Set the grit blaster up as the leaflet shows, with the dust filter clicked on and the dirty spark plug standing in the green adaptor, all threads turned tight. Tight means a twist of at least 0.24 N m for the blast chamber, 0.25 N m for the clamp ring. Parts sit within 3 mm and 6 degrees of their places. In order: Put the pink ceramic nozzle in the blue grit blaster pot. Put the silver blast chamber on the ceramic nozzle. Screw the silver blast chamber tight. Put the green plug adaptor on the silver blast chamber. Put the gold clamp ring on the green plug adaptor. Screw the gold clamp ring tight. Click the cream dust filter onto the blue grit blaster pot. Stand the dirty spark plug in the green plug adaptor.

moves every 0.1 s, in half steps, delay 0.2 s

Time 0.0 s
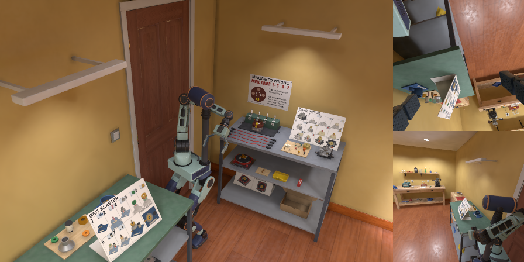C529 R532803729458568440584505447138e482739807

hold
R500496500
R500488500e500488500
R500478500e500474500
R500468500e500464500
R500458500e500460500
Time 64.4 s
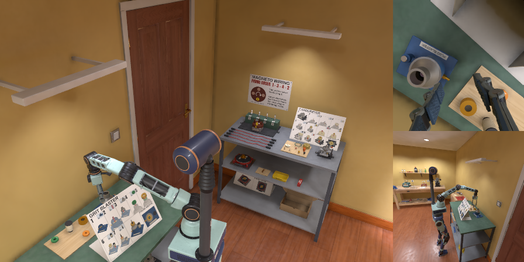C529 R359827631508600504537501407058e420741575

R489502462504464495500
R485504464504464495500
R484506462504464495500
R484506465504464495500
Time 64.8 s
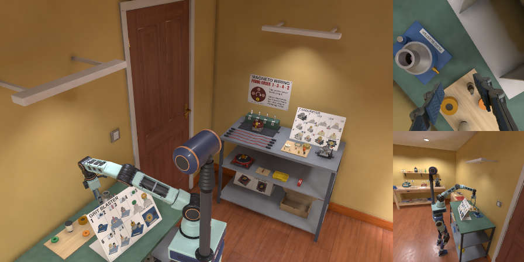C529 R357828623511599509561500421058e420739568

R481506465503464498500
R478506464503464498500
R479506466505464497500
R478506467505464497500
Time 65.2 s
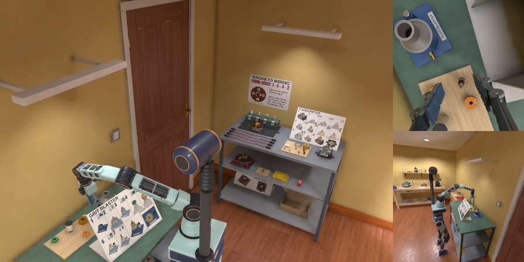C529 R353830615510598515581500441058e419739562

R478506467506464498497
R476506468506464498500
R476506468506464498500
R474506469504464499500
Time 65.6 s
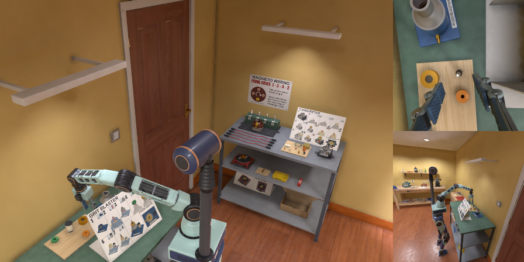C529 R348831607508597521594500466055e419739556

R473508470504464499500
R473506470506462498500
R473508470507462500500
R471508471506464501500
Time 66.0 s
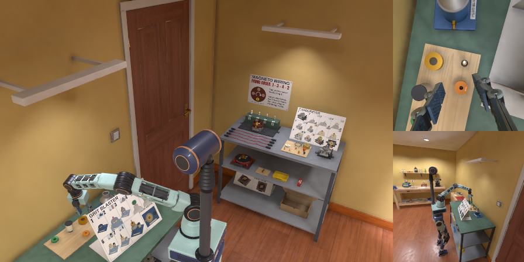C529 R342832601502596526600500493055e419739552

R471506471504464502500e501500480
R470506474506464501500
R470508474506464501500
R467508476505464504500
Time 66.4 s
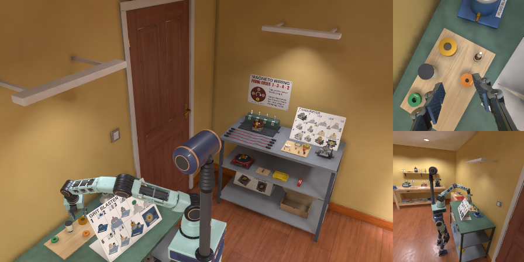C529 R336834594494595530598500522055e419739547

R467508479505464504500
R465508478505464504500
R465508480505464504500
R463508484505462504500
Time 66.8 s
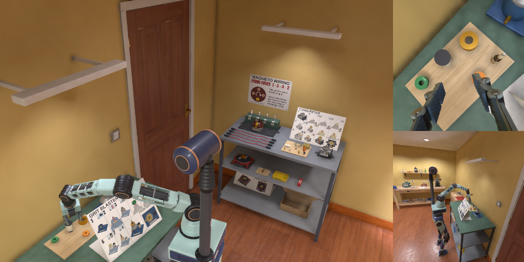C529 R328836589484594530588500548055e419739545

R462508487505464504500
R462508490503464505500
R460508491503464505500
R460508498503464505500
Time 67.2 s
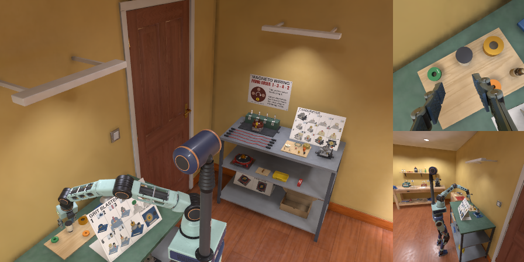C529 R320838585473592528571499571055e419740547

R460510498503464505500
R458510499502462506500
R460512498502462506500
R462512501502464506500
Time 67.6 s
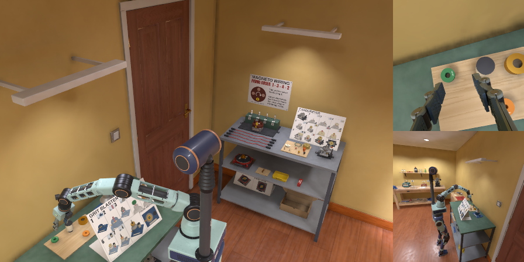C529 R311840584464591521548499588055e417743552

R463516499502464506500
R467522501502464506500
R471528500499464506500
R483534500498464504500
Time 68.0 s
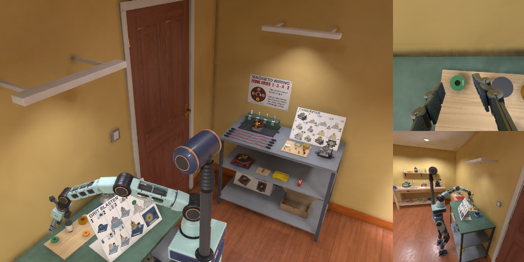C529 R303844584456589511522499598055e415748561

R493534500499466503500
R497526499499474503500
R500518500499482503500
R500510500
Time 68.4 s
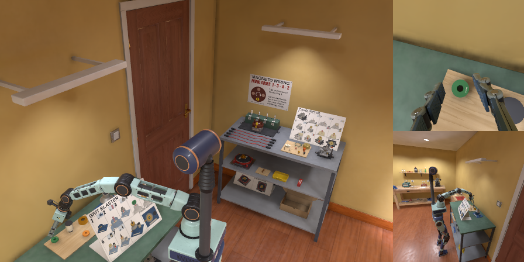C529 R300850584453588498496499600055e414756571

R500502500500498500500
hold
hold
R500518500
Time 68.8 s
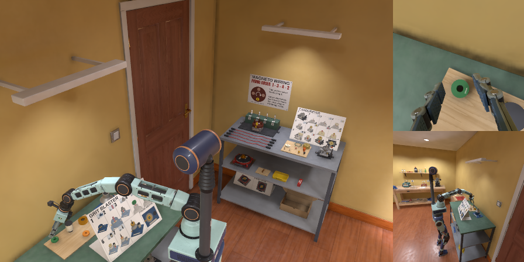C529 R300852584452588496490499599055e414759574

R501536497
R501546494
R499544496
R499540498
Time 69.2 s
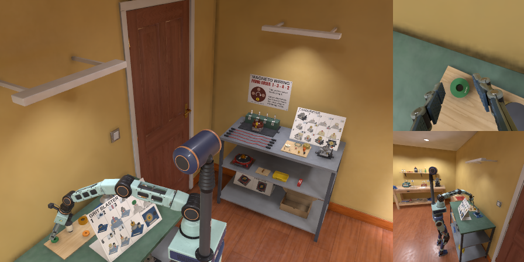C529 R300857584452588496490500599055e413761574

R500530500
R500516500
hold
R500500500
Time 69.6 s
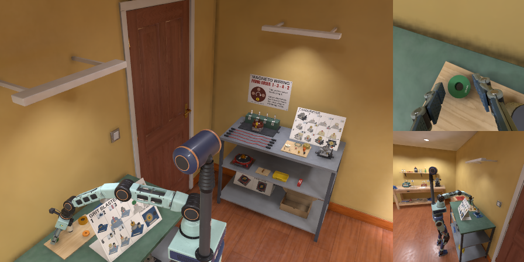C529 R300865583452588496490500599055e412767574

R500500500500500500460
R500500500500500500460
R500500500500500500460
R500500500500500500460
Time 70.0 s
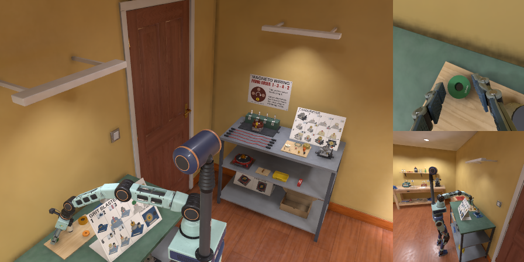C529 R300865583452588496490500599048e412768574

R500500500500500500490
R500500500500500500490
R500498500500500500490
R500482500
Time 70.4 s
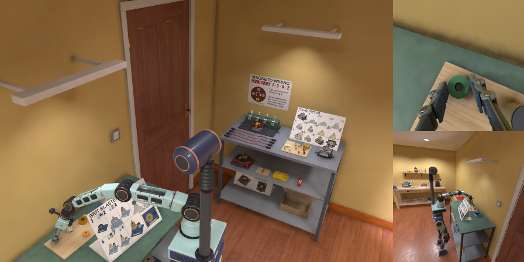C529 R300865583452588496490500599041e412768574

R500462500
R500452500
R503456501
R502476499
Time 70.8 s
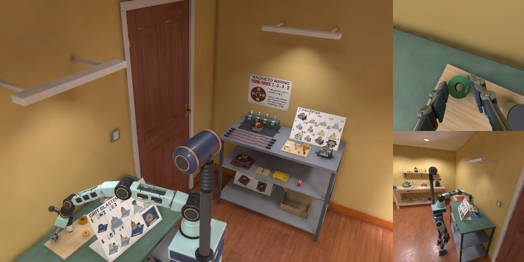C529 R299860583452588496490499600041e413764574

R500492500
hold
hold
R503480505500504500500
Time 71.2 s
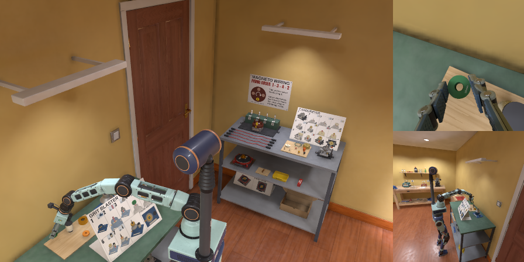C529 R300855583452588496490500599041e414760573

R511458512500510500500
R527444533500514500500
R546448553500518500500
R556456568499520498500
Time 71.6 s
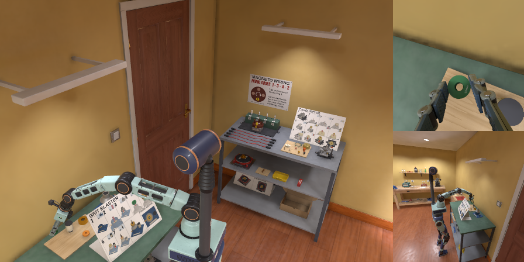C529 R301849585452588498495500600041e415755573

R559466573499520498500
R561472575501520497500
R563474575502522499500
R563476575500522500500
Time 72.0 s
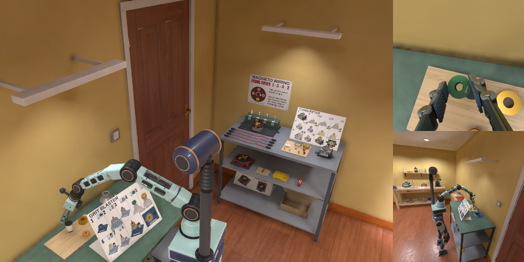C529 R314840600452587505510500599041e422739577

R566478579500520500500
R563478578499520498500
R562478577501522497500
R566480579501522497500
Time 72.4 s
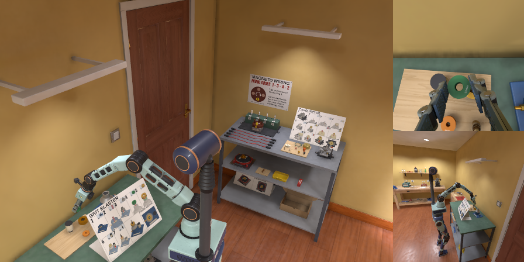C529 R328835618453587513526500597041e430728581

R564482577500520500500
R563486578500520500500
R562488577502520499500
R562488577502520499500
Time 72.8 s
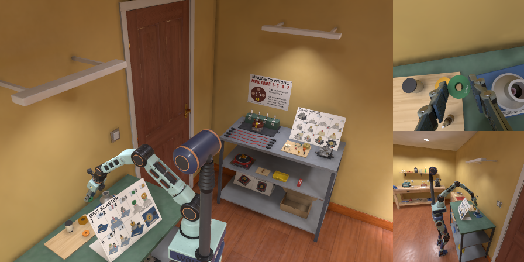C529 R342830635456587520541500591041e437721584

R561492572500520500500
R548496557500516500500
R534498540501512497500
R516500520
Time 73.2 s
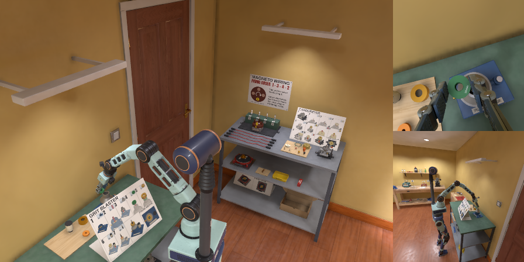C529 R356828651459587527555499584041e442717588

R504500507500502500500
hold
hold
R500514500
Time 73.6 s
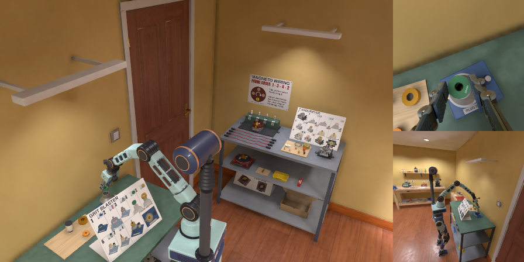C529 R359828655461588529558499582041e443717589

R502528499
R502530499
R500524500
R500522500
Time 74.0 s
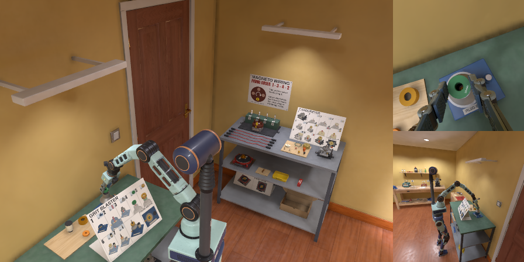C529 R359832655461588529558499582041e442718590

R500520500
R500510500
hold
hold
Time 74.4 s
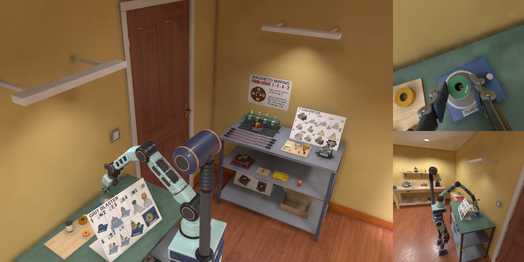C529 R359836655461587529558499582041e441720592

R500500500500500500515
hold
hold
hold
hold
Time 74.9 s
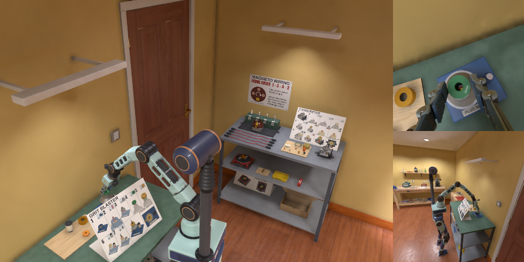C529 R359836655461587529558499582049e441721592

hold
R499490498
R499470498
R489452488500498500500
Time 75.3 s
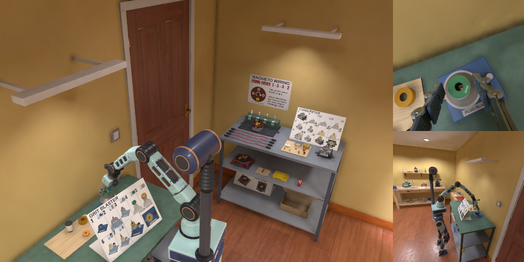C529 R359836655461587529558499582056e441720592

R474442472499494498500
R455460455498492497500
R442498443497490495500
R435532436497488495519
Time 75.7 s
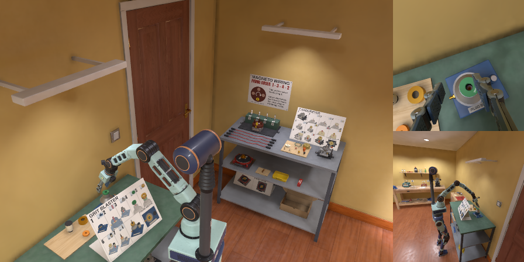C529 R355826651460588527555499583056e442717588

R435546436497488495500
R440552439497488495500
R442558443497490495500
R447566447498490497500e454558485
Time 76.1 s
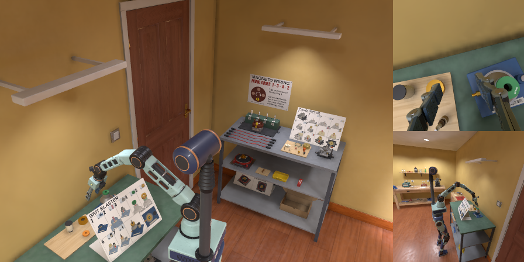C529 R341832637462590521548499588071e434723584

R453570452498488497500e458560488
R464560464498490497500e469554494
R473546475499492498500
R484530484
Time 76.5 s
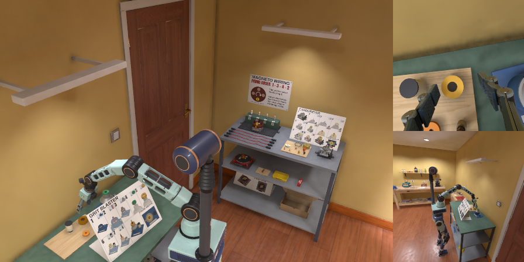C529 R330847626465592516541499591075e424736581

R496512493
hold
hold
hold
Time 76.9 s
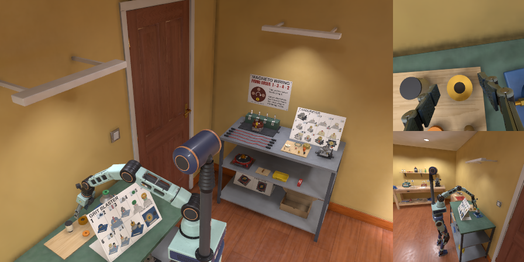C529 R328852623465592515538499592075e421742580

R501520497
R501540494
R501550494
R501546497
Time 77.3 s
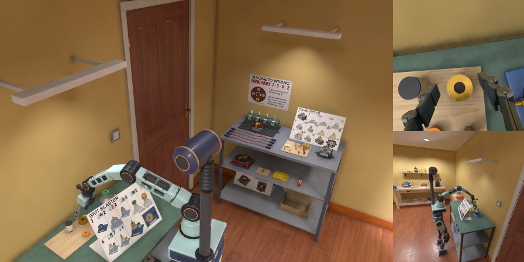C529 R328855623465592515538499592075e421743581

R502540499
R501532502
R499518503
R500506500
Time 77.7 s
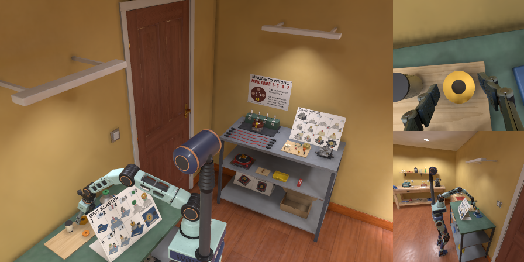C529 R328865622465592515538499592075e419749581

hold
R502500499500500500460
R500500500500500500460
R500500500500500500460
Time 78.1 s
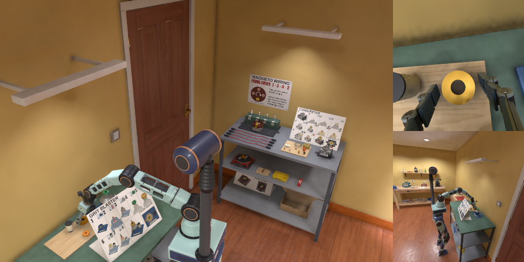C529 R328866622464592515538500592075e418750581

hold
hold
R500500500500500500460
R500500500500500500460
R499500503500500500490
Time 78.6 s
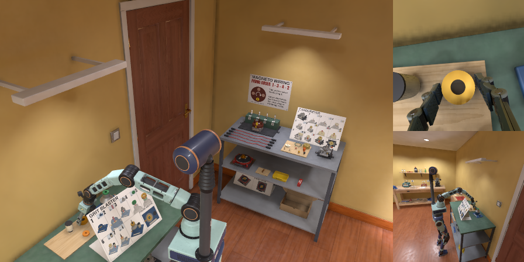C529 R328866622464592515538500592058e418750581

R499500503500500500490
R500500500500500500490
R500496500
R500480500
R500462500
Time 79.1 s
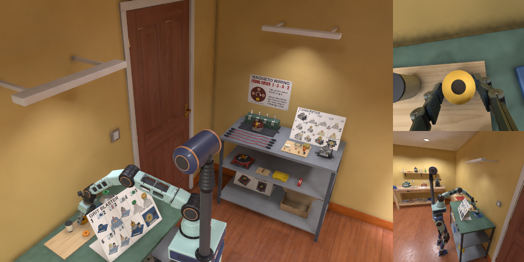C529 R328866622464592515538500592057e418751582

R502452499
R502456499
R500472500
hold
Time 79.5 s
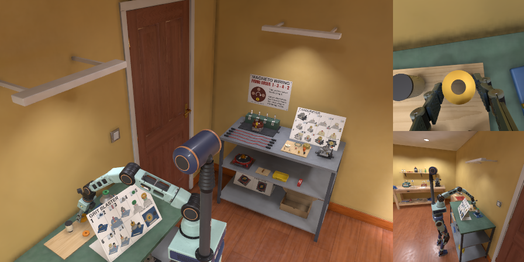C529 R328860622464592515538500592057e420746581

hold
hold
R501480502500502500500
R505458504500504500500
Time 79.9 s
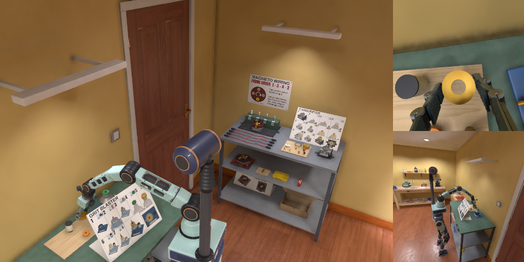C529 R328856622465592515538500592057e420744581

R515438514500506500500
R525428526500508500500
R536428539500510500500
R544434547500510500500
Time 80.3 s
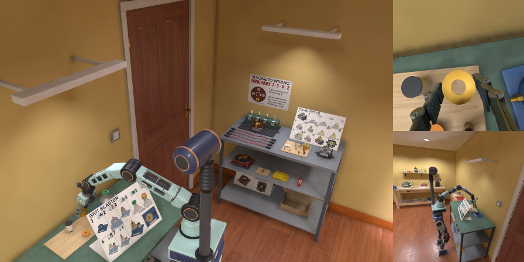C529 R329850623465592516540500592057e423739580

R551444555500510500500
R555450559500510500500
R557458563500510500500
R557466563500510500500
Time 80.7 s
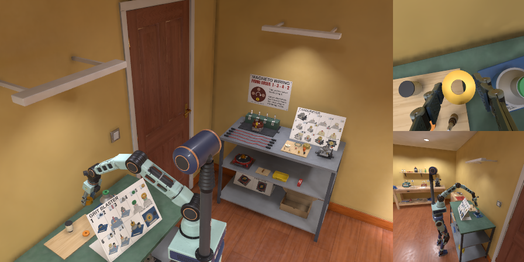C529 R337835632465592519547500588057e430727582

R560478563502510499500
R556490561502510499500
R544502547500508500500
R531506535500506500500
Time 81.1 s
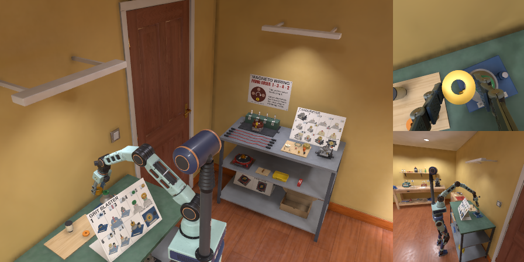C529 R352826648467592522554500584057e438720586

R516506516
hold
hold
hold
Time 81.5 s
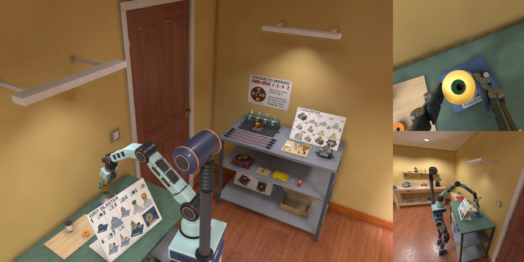C529 R359827656468592523558500581057e440720590

R499510498
R498524497
R499528498
R500524500
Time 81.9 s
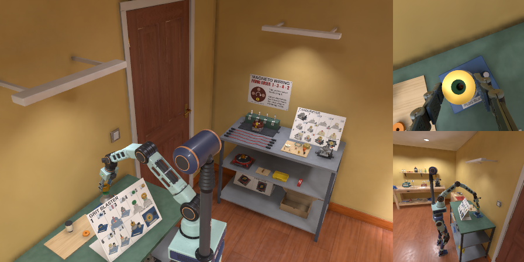C529 R359828656468592523558499581057e440720590

R502520499
R500518500
R500516500
R500516500500500500518
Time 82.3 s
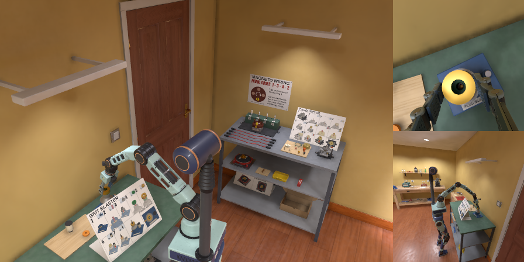C529 R359834655468592523558499581057e438722591

R502510499
hold
hold
R500500500499498498500
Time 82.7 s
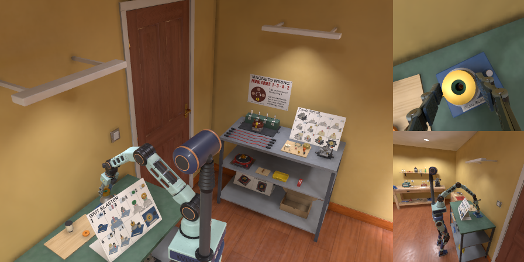C529 R359837655468592523558499581071e438724592

R498500501496492491500
R498500501492486484500
R498500501490482478500
R499498503489480476500
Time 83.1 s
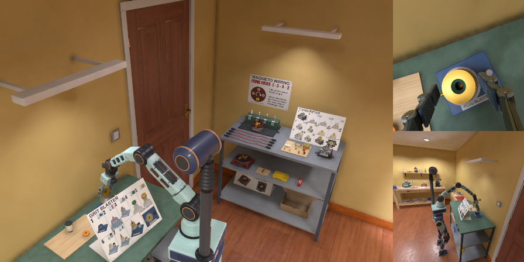C529 R359837655470593521556499583075e437725593

R498498501489480476500
R498500501489480476500
R498500501487482477500
R499498503488480479500
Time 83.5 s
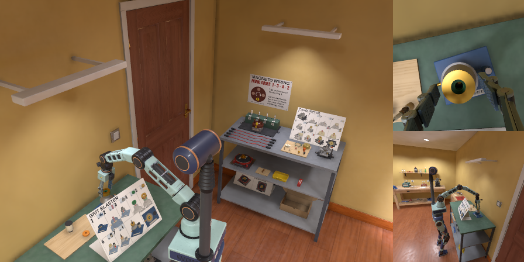C529 R358836656485598510543497590075e433735598

R500500500494472487500
R500500500499462496500
R500498500502434499500
R500500500503408501500
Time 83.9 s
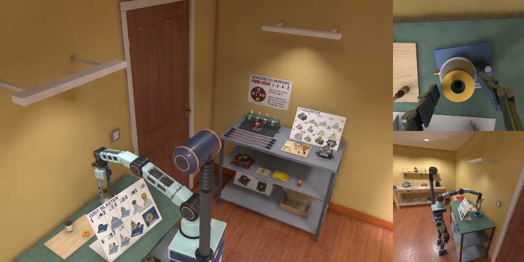C529 R358836656499600501526499597075e429750603

R500502500504398499500
R500500500503396498500
R500498500503394498500
R501500502503394498500
